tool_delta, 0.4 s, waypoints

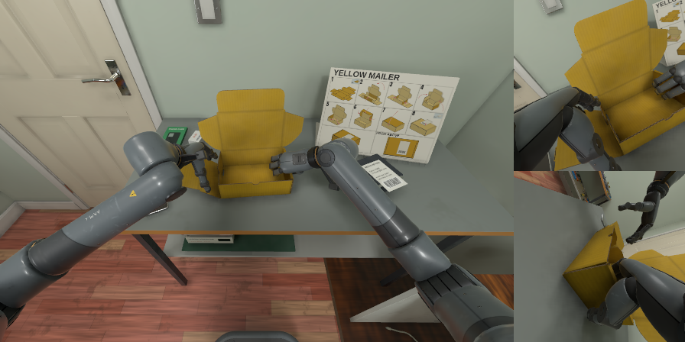R 96 524 486, -13 85 51, -99 -11 -6, 36, tips 17 20 124, 26 72 125, 6 73 125, -15 73 121. L -139 440 412, 30 95 7, 6 6 -100, 96, tips 17 18 119, 29 -105 124, 6 -107 125, -18 -107 121. Base. Head 0 47. Camera 554, 0 73 68, 100 0 0

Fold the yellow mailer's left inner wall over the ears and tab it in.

R503508501516544503500t500500500i500501500r500500500 L487488472494498548500t500495503i500500500m500500500r499500500
